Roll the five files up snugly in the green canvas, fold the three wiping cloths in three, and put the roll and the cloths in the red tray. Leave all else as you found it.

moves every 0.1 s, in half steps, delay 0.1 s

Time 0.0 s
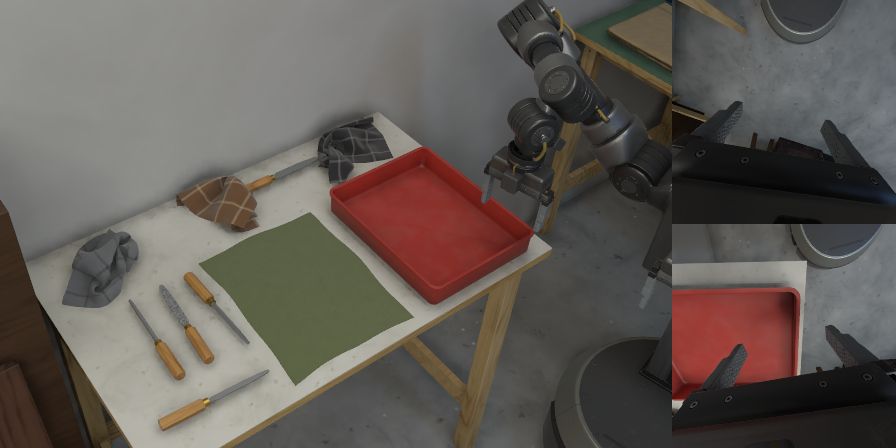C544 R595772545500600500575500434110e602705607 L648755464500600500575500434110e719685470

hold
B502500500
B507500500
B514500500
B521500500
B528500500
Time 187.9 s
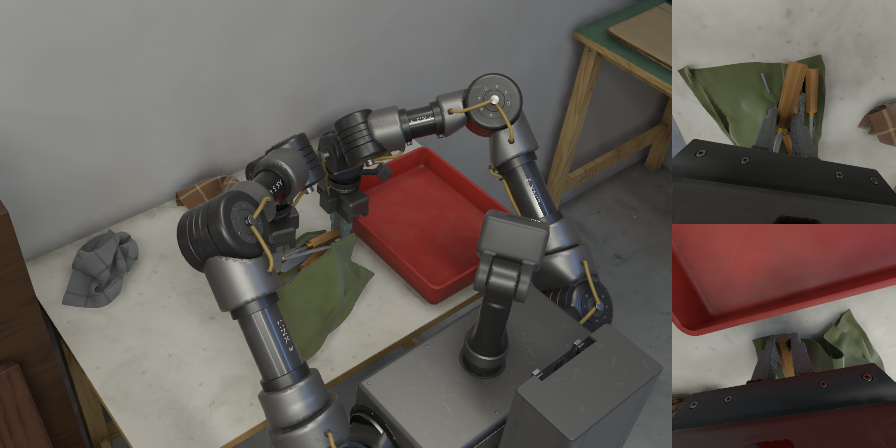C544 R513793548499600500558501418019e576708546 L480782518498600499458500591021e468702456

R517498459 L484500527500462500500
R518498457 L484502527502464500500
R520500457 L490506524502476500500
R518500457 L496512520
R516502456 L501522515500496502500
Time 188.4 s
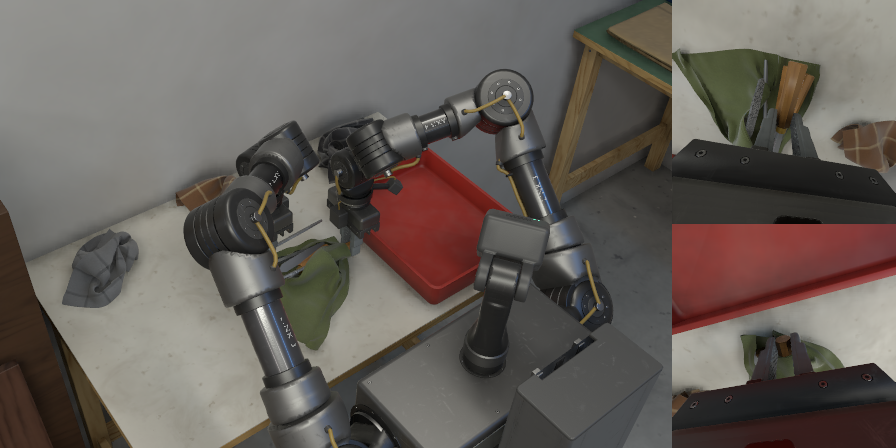C544 R518793538499600500558501418019e579707547 L476782524499600499434500575021e469706461

R516504456e501492494 L503532513
R514512456 L504540511500500500500
R511518459 L503540507e492518510
R508524473 L502536502
R503526486498500500500 L502530500
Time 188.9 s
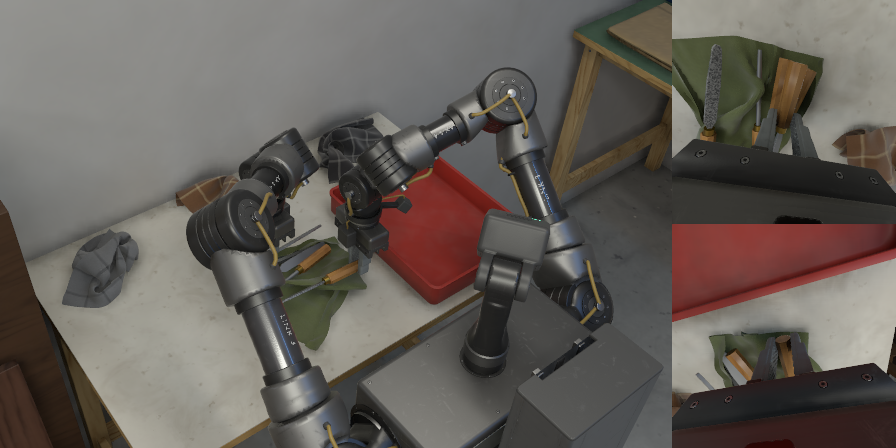C544 R521795527499600500558501418019e579706546 L477790528498600499433500574021e469710465

R501524494 L500524500
R500520498 L500518500
R502512500
hold
L500500500
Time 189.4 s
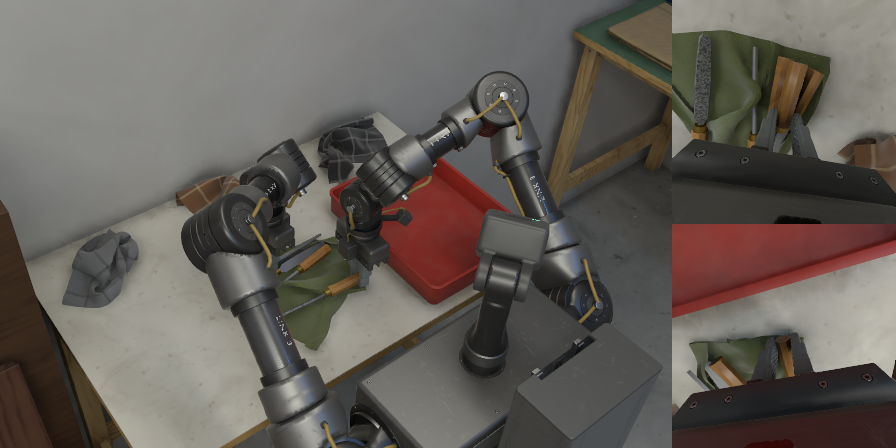C544 R522800525500600499558500418019e578709548 L477795528499600499433500574021e467713466

R500502500
hold
hold
hold
L500500500500500500515
L500500500500500500506
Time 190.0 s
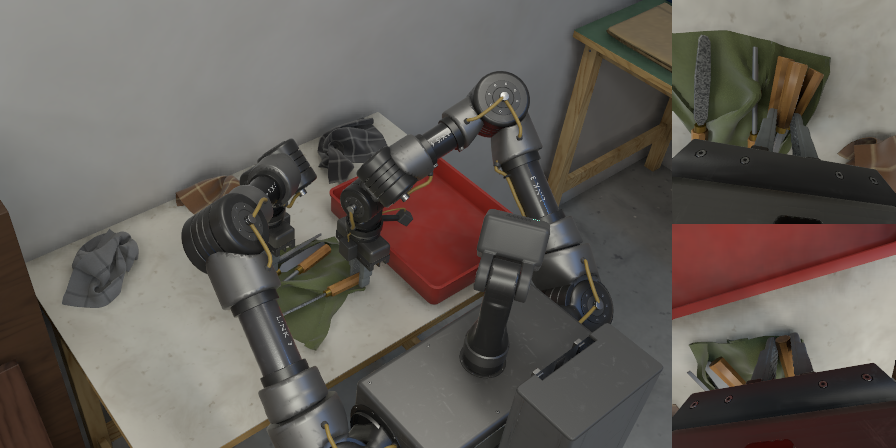C544 R522800525500600499558500418019e578709548 L477795528499600499433500574021e467713466

hold
hold
R500498500 L498496500500500500493
R500492500 L498488498
R500484500 L497480497500500500506
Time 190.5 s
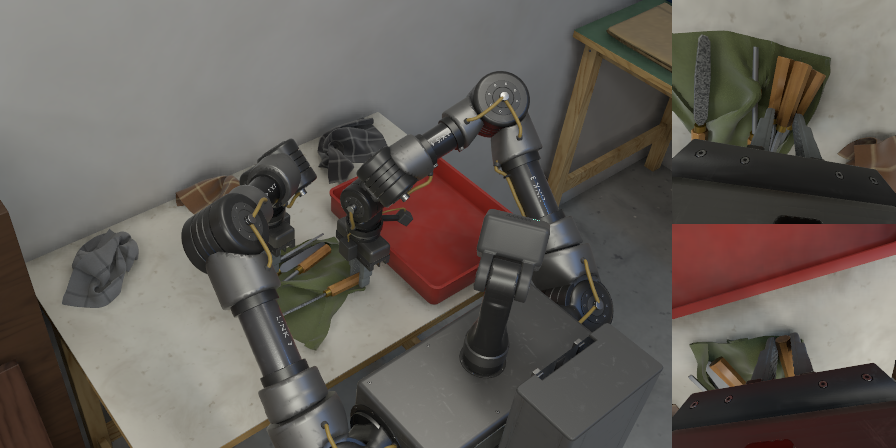C544 R522800525500600499558500418019e578709548 L477795528499600499433500574027e467713466

R500474500 L495476495
R500470500 L488478491500504500517
R502468502 L481484485502508498500
R505470503 L474490480502510498514
R509472506 L470494477500508498500
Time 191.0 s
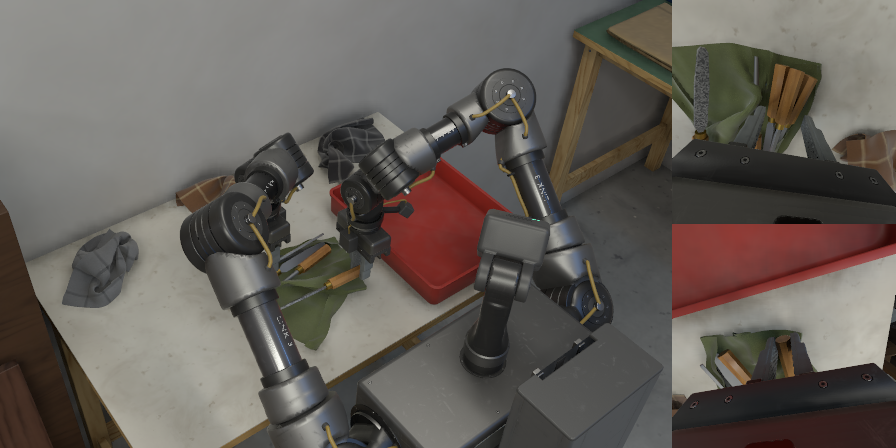C544 R522795526500600500558500418019e580706546 L474791526499600500435499576051e466710463

R511478507 L472498479500506498504
R509484506 L475504482
R505490505 L481508485
L484510488
R502498500 L492508492
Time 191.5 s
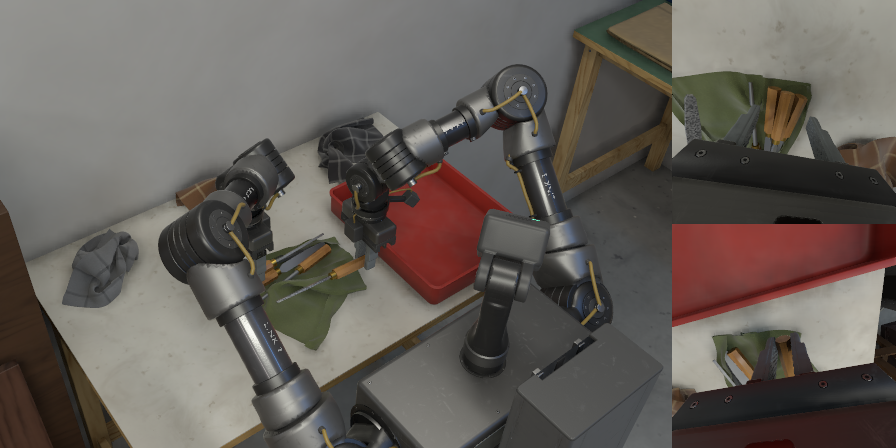C544 R524790527500600500558500418019e583704546 L468791521500600501438500579066e460710458

hold
hold
hold
R507488506 L500504500
R513478513e522484495 L498512500500500500503
R524468522 L500520500
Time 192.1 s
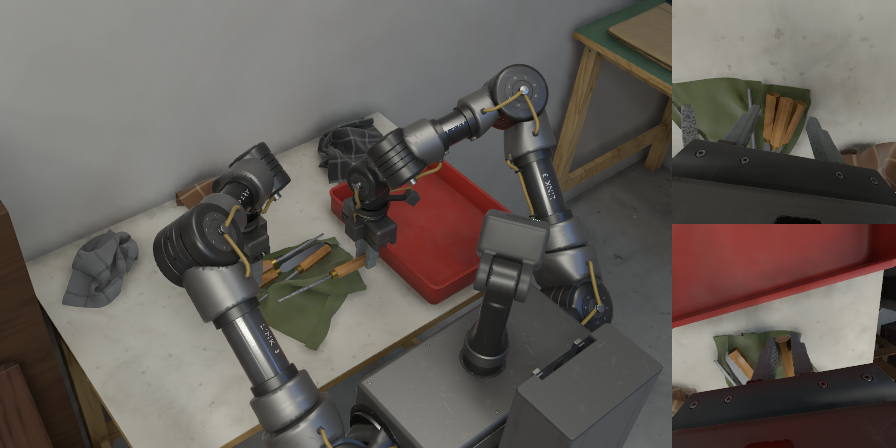C544 R525789527500600500558500418019e584703546 L466792520500600501438500579066e458710457

R533466528 L500524500
R542474534 L500526500500500500495
R545488539 L500524500e497508503
R549496540 L502520500
R550498540 L500514500500500500488
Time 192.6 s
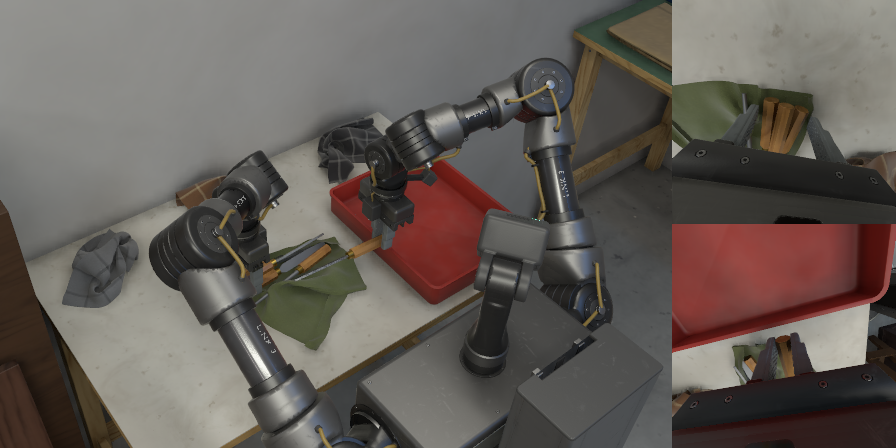C544 R533782535499600499558500418019e595701547 L466798520500600500438500579068e456713459

R554496543
R554496543500498500500e556500508 L500504500500500500492
R556498543
R556498543502498500500 L502502498500500500496
R557498546
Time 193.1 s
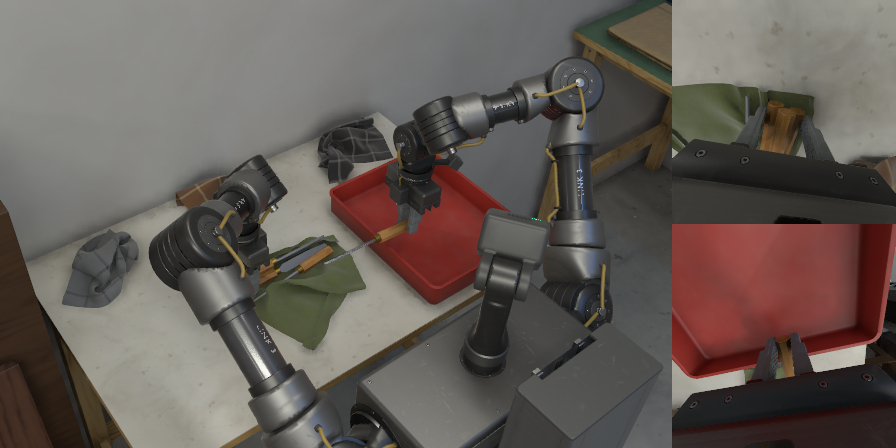C544 R547782546499600499559500419019e610702550 L466800520500600500438500578048e456714459

R557498546500498498500 L500500500500500500495
R558500544
R556500543e551510501 L500498500500500500490
R554498543e549504493 L500498500500500500490
R555500545e546496486
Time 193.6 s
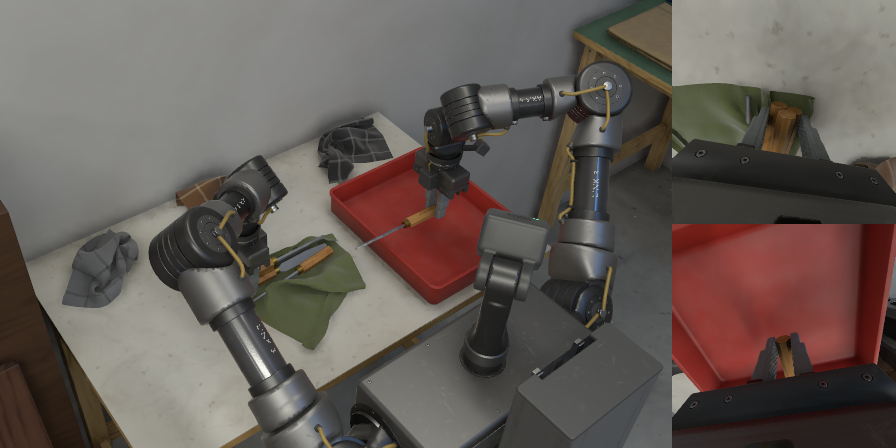C544 R561782557500600499560500420019e624705552 L466800520500600500438500578040e456714459

R559502546e548500488
R559506546e546510496
R556512543e542518503
R547520537e533522507
R533536526e526526512 L500496500
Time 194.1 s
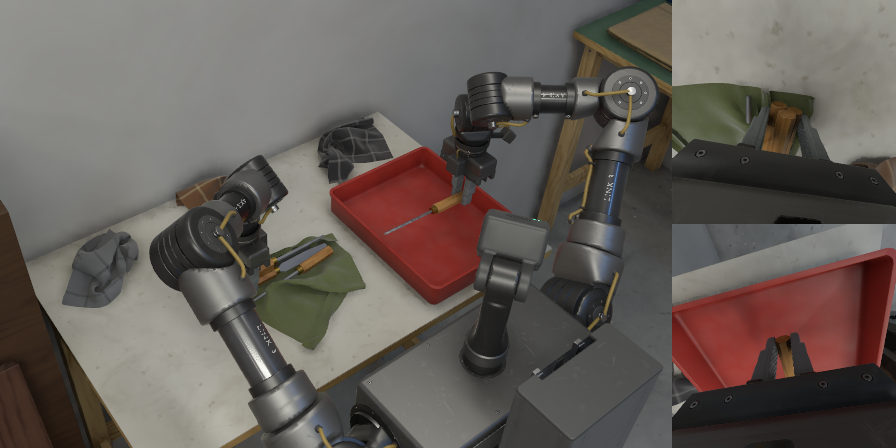C544 R576783569500600499560500420019e635707550 L466800520500600500438500578040e456714459

R521550517 L498492498
R511558507 L498486498
R504554501 L497480497
R500544498 L498478498
R498530498 L497480497
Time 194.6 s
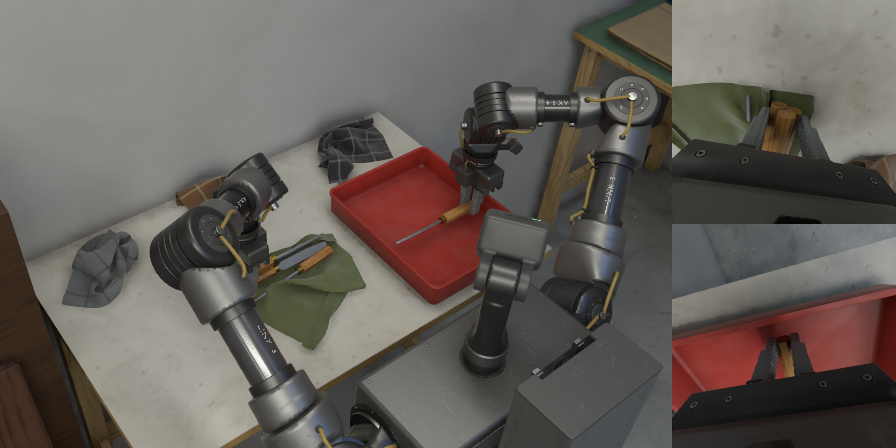C544 R581795573500600500559499420019e639714555 L466798520500600500438500579040e457713458

R500516500 L498484498500500500504
L498488498
L500494500502500500490
hold
L500498500
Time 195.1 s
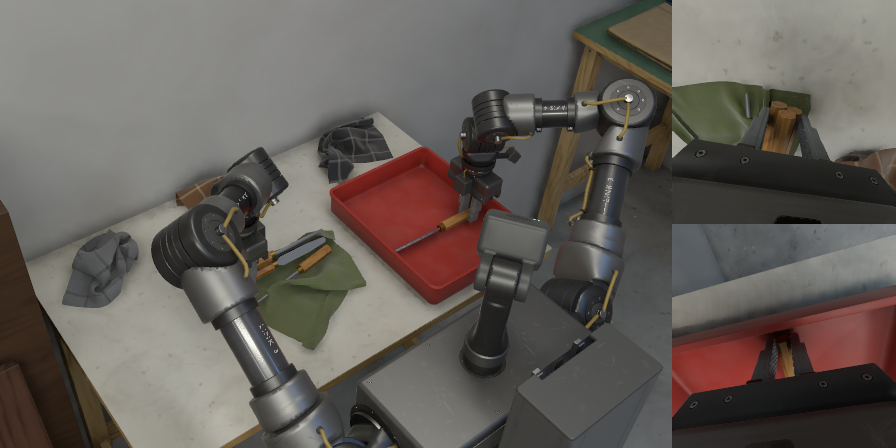C544 R581800573500600500560500420019e639717556 L466794520499600500438499578040e458711457

hold
L500498498500500498504
hold
L500498500
L500498500500500500490
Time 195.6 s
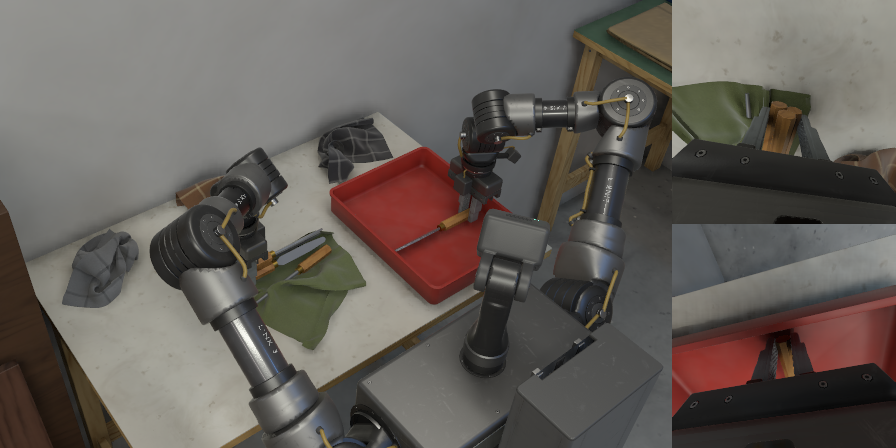C544 R581800573500600500559500420019e639717556 L466794519500600501438500578040e457711457

hold
hold
hold
L500498500500500500504
hold
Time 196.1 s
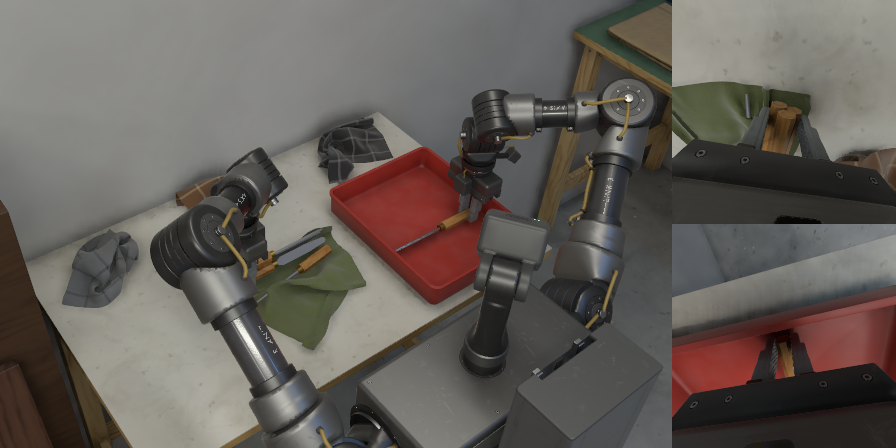C544 R581800573500600500559500420019e639717556 L465794519500600500438500578039e457711457

hold
L502498500500500498490
hold
hold
L500498498500500500504
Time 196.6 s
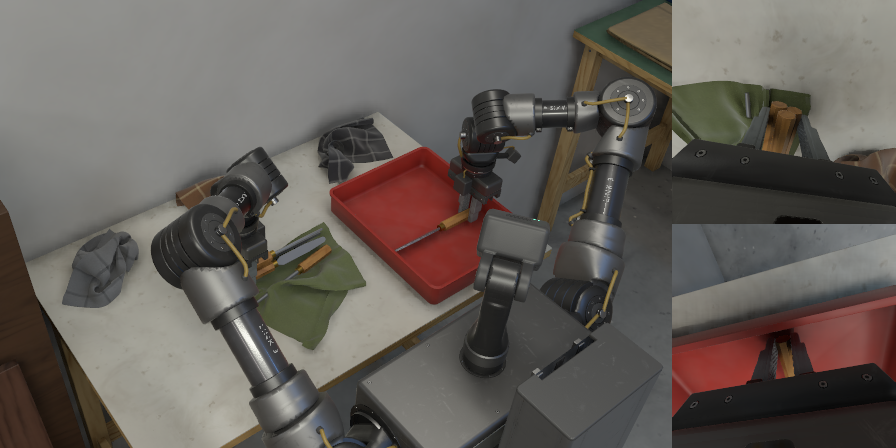C544 R581800573500600500559500420019e639717556 L466794520500600500438500578040e458711457

hold
hold
L500498500502500500490
hold
hold
hold
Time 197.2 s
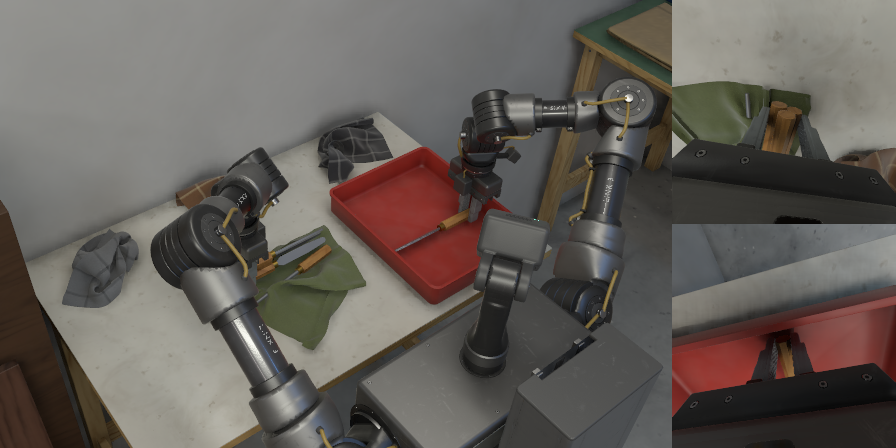C544 R581800573500600500559500420019e639717556 L466794519499600500438499578040e457711457

L500498500500500498504
hold
L500498500500500500490
hold
hold
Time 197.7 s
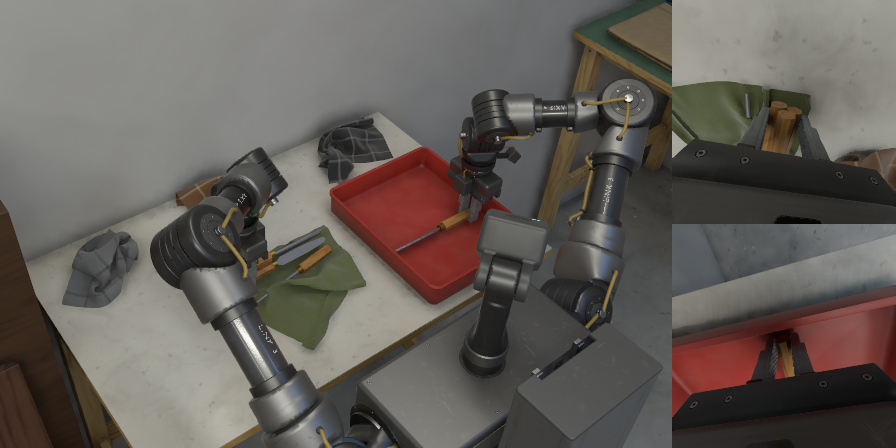C544 R581800573500600500559500420019e639717556 L465794520500600500438500578040e457711457

L500498500500500498504
hold
hold
L500498498500500500490
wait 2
L502498500502500500504
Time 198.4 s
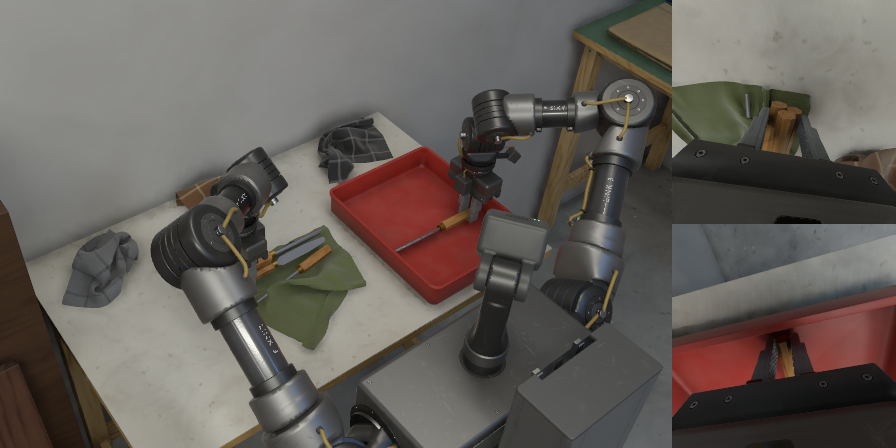C544 R581800573500600500559500420019e639717556 L465794519500600500438500578040e458711457

hold
L500498500
L500498500500500498490
hold
hold
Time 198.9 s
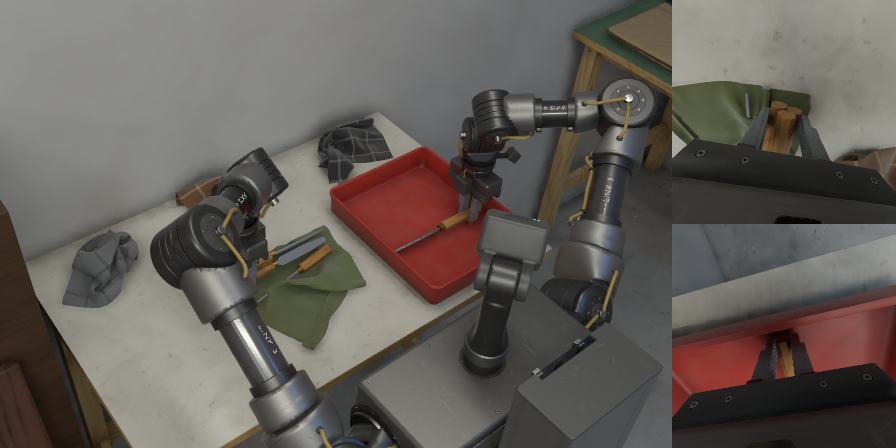C544 R581800573500600500559500420019e639717556 L466794520500600501438499578040e457711457

hold
L500498500500500500504
hold
hold
L500498498500500500490
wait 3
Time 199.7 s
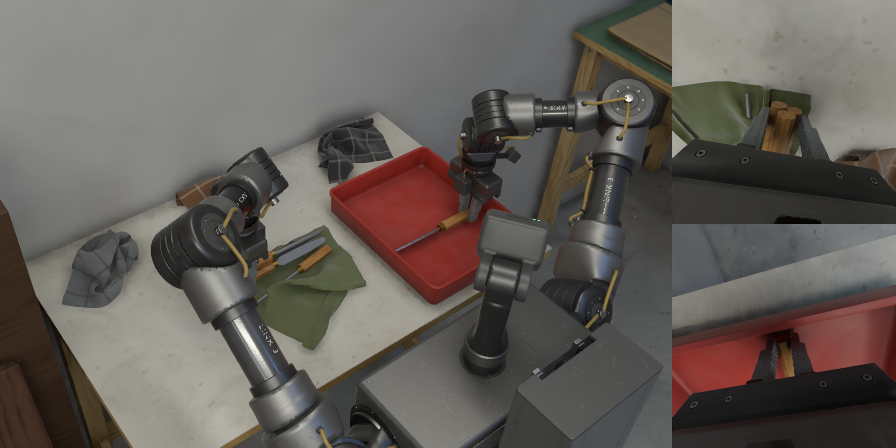C544 R581800573500600500559500420019e639717556 L466794519500600500438500578040e458711457

L500498500500500500504
hold
hold
L500498500502500498490
hold
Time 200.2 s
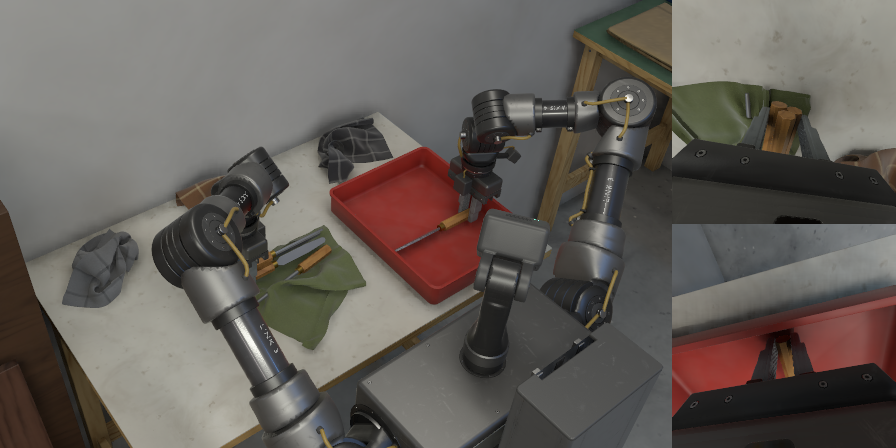C544 R581800573500600500559500420019e639717556 L466794520499600500438500578040e458711458

hold
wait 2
L500498500500500500504
hold
L500498500500500500490
hold
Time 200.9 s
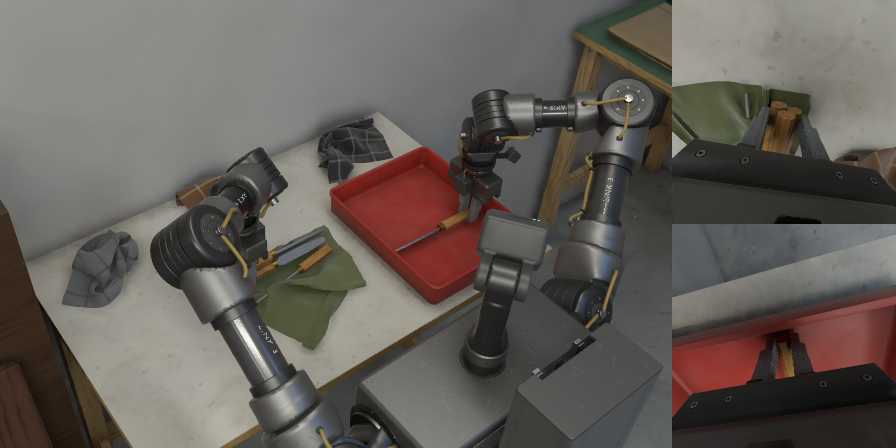C544 R581800573500600500559500420019e639717556 L465794520500600500438499578040e457711457

hold
L502498498500500498504
hold
hold
L500498500500500500490
hold
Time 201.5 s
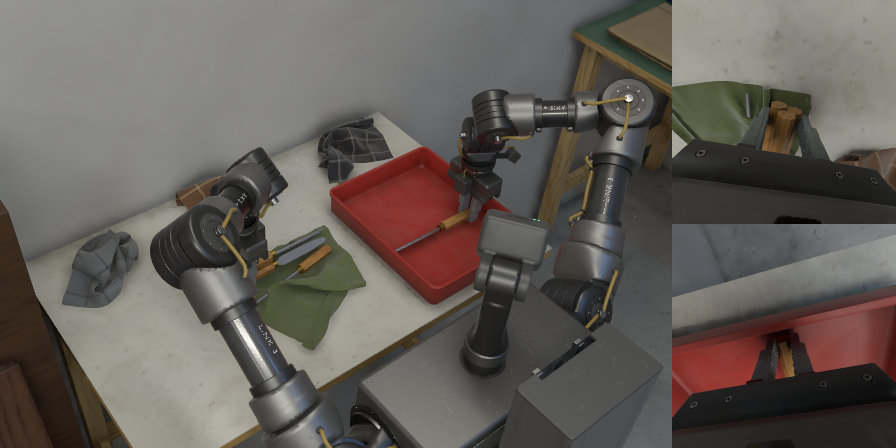C544 R581800573500600500559500420019e639717556 L466794520500600500438500578040e457711457

hold
hold
L500498500500500500504
hold
hold
L500498498502500498490
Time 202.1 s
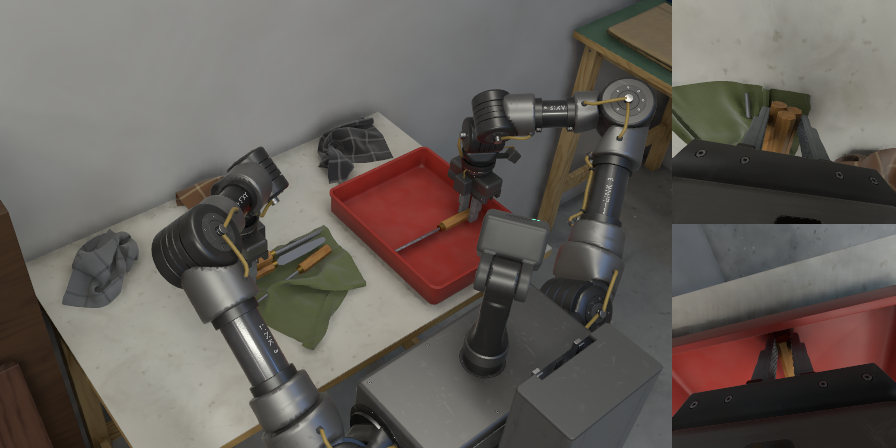C544 R581800573500600500559500420019e639717556 L466794520499600500438500578040e458711458

hold
hold
hold
hold
L500498500500500500504
hold
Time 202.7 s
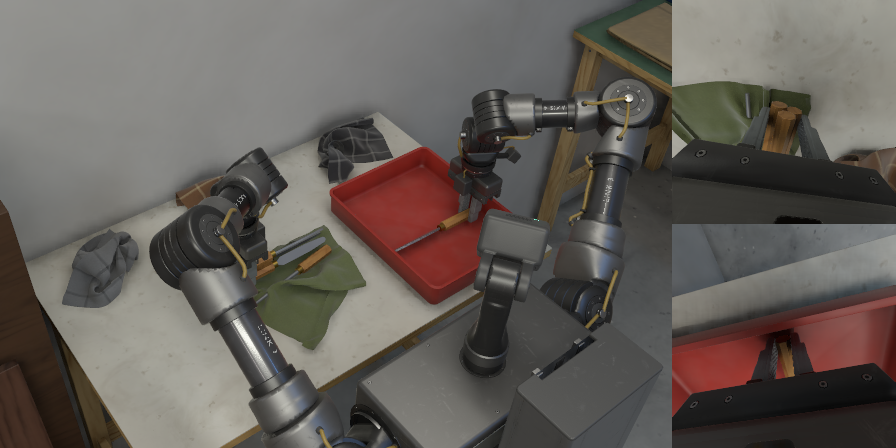C544 R581800573500600500559500420019e639717556 L466794519500600501438499578040e457711457

hold
L500498500500500500490
hold
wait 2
L502498500500500498504
hold
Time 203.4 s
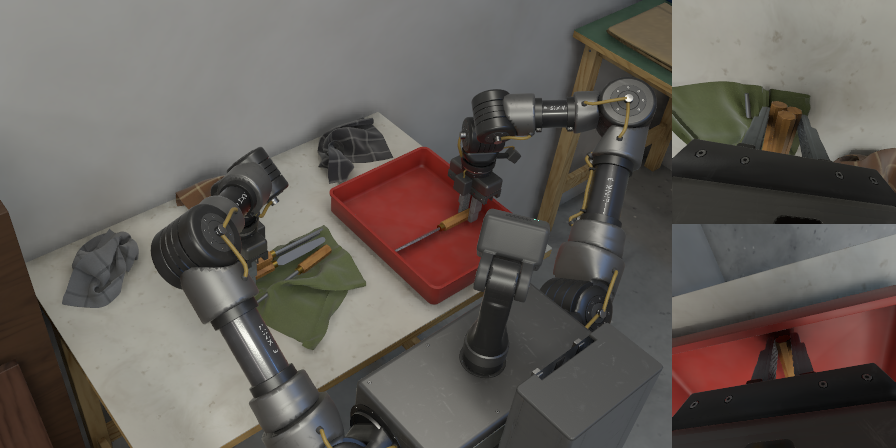C544 R581800573500600500559500420019e639717556 L465794520499600500438500578040e458711457

hold
L500498498500500500490
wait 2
L500498500
L500498500502500500504
hold
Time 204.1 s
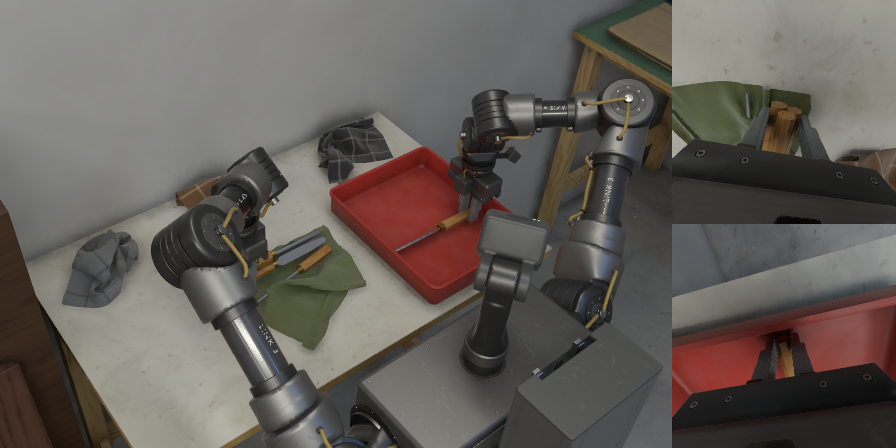C544 R581800573500600500559500420019e639717556 L466794520500600500438500578039e458711458

hold
L500498500500500498490
hold
hold
hold
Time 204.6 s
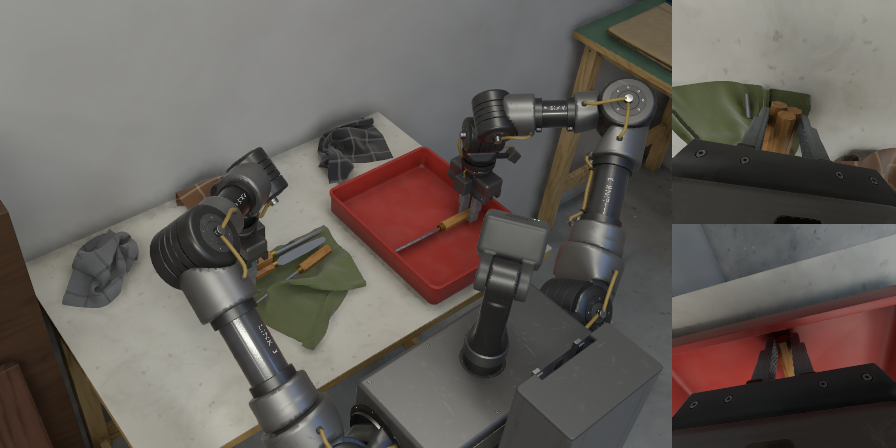C544 R581800573500600500559500420019e639717556 L466794520500600500438500578040e457711457

L500498500500500500504
hold
hold
L500498500500500500490
hold
hold
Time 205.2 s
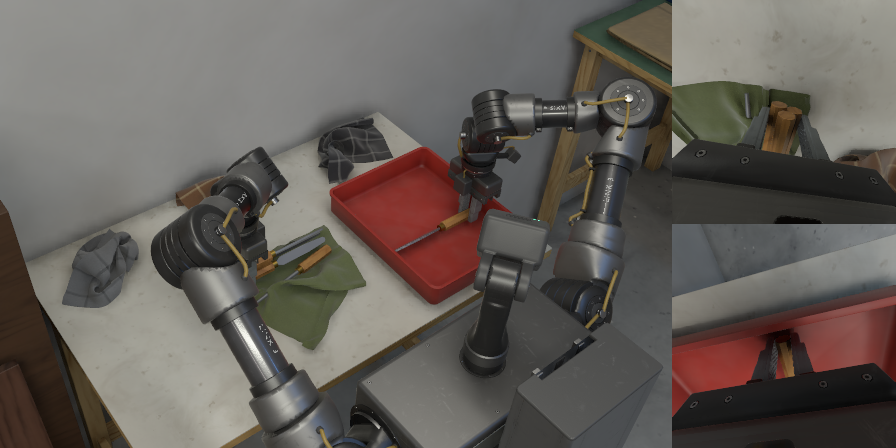C544 R581800573500600500559500420019e639717556 L465794520500600500438500578040e458711458

hold
hold
L500498498500500498504
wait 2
L502498500502500500490
hold
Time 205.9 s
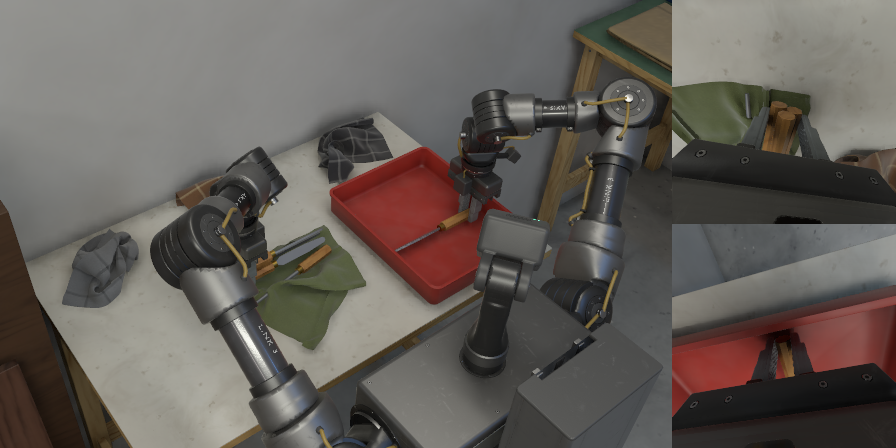C544 R581800573500600500559500420019e639717556 L465794519500600500438500578040e457711457

hold
hold
L500498500500500500504
hold
hold
L500498500500500498490
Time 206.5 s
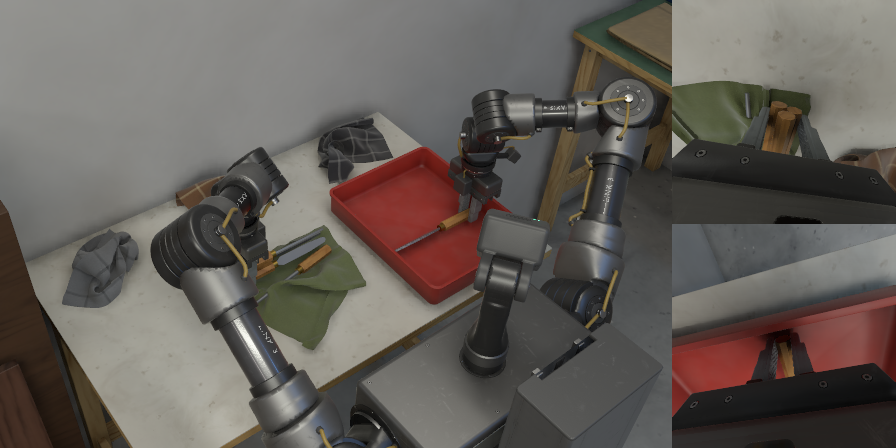C544 R581800573500600500559500420019e639717556 L466794520499600500438499578040e458711457

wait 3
L500498498500500500504
hold
hold
L500498500500500500490
hold
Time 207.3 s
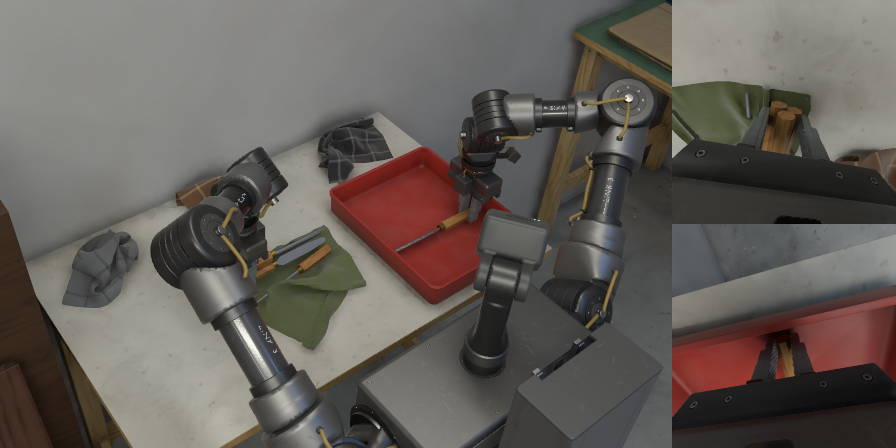C544 R581800573500600500559500420019e639717556 L466794519500600500438500578040e457711457

hold
hold
L500498500502500498504
hold
hold
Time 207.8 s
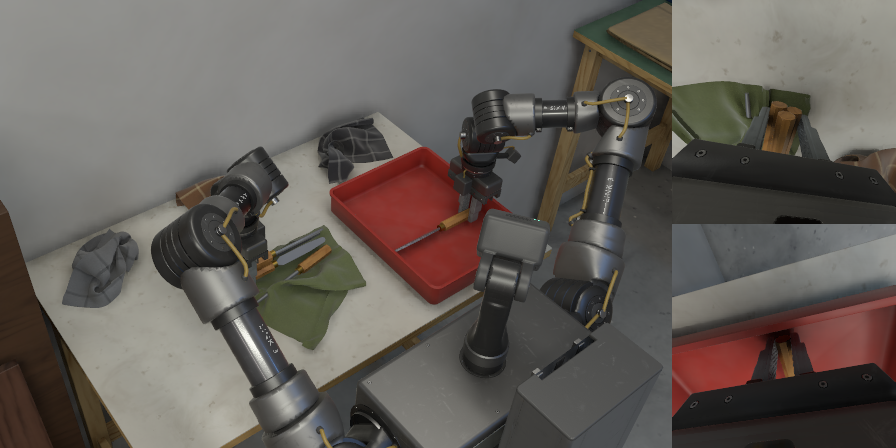C544 R581800573500600500559500420019e639717556 L465794520500600500438500578040e457711457

L500498500500500500490
hold
hold
hold
L502498498500500500504
hold
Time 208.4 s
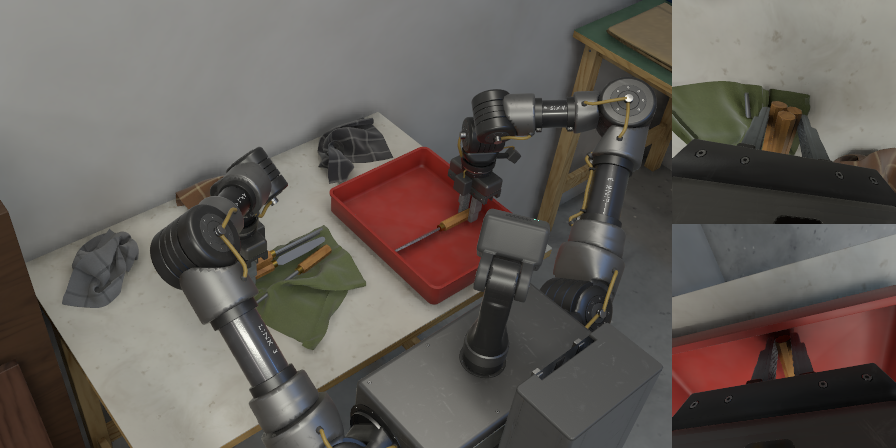C544 R581800573500600500559500420019e639717556 L465794520500600500438500578040e457711457

L500498500500502500490
L500498500
hold
L500498500500498498504
L500498500
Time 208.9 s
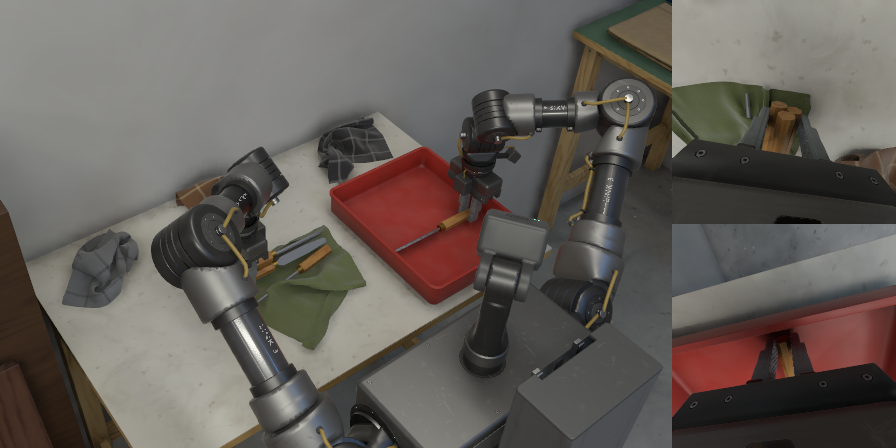C544 R581800573500600500559500420019e639717556 L466794520499600500439500579040e458711458

L500498500500500500490
hold
hold
hold
L500498498502500498504
hold
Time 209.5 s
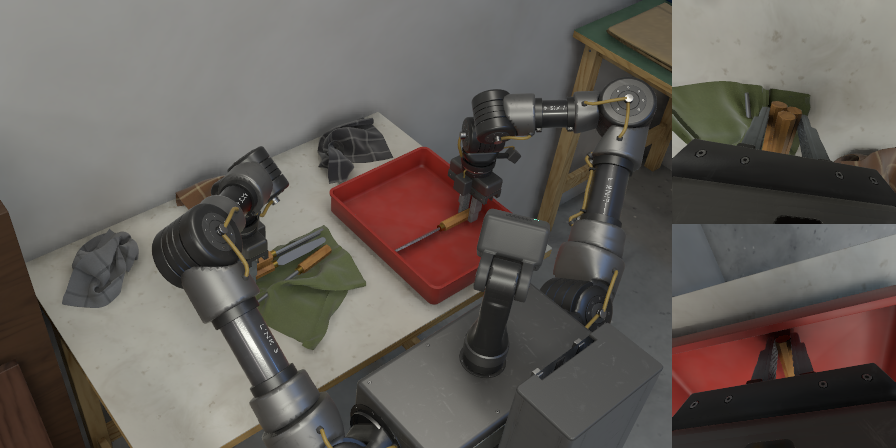C544 R581800573500600500559500420019e639717556 L466794520499600500438500579040e458711458

L500500500500500498490
L500500500500500500500
hold
L500496500500500500504
L500496500
